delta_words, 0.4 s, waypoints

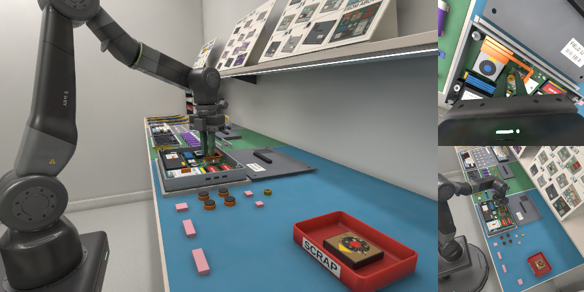R -42 208 751, 0 100 0, 82 0 -57, 16. Base. Camera 256, -1 24 97, 100 3 0

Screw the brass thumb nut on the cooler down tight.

R right 1 ccw 5 open 15 B500500500
